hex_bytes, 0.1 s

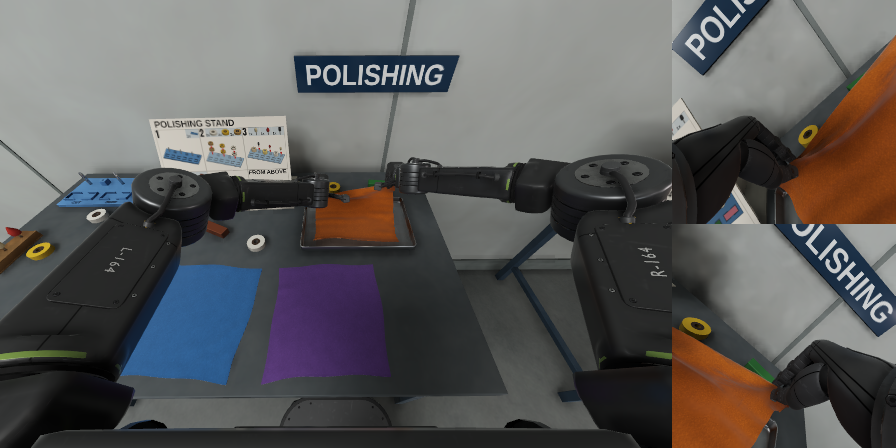R 169 452 578, 0 94 34, -1 -34 94, 0, tips 12 31 105, 18 43 106, 3 41 106, -11 38 102, -23 40 91. L -40 493 577, 0 94 34, 1 34 -94, 0, tips 13 -29 105, 18 -43 106, 3 -42 106, -11 -39 103, -24 -40 92. Base. Head 0 48. Camera 565, 0 75 67, 100 0 0

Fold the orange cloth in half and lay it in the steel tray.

800800800800800800FFF800800800800800800800800800800800800800800800800800800800800800FFF800800800800800800800800800800800800800800800800800800800800
